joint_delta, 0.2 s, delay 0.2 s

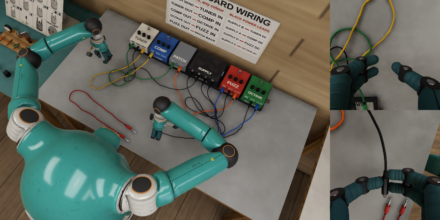R joints 79 55 -67 124 88 -92 -106, 340 -132 893, -12 -3 -99, -98 -18 12, 5, tips 0 -11 128, 12 11 130, -12 11 130. L joints 69 60 -44 86 -103 99 123, 530 305 919, 0 1 -100, 6 100 1, 22, tips 0 20 145, 12 -19 147, -12 -19 147. Torso joints 467. Base. Camera -32 -319 2087, 37 17 -91, 49 -87 4

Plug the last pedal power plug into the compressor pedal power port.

R510374523365518537912495t500506497i500494497m500494498 L499500500500500500500501t500501500i500500500m500500500 B500500500
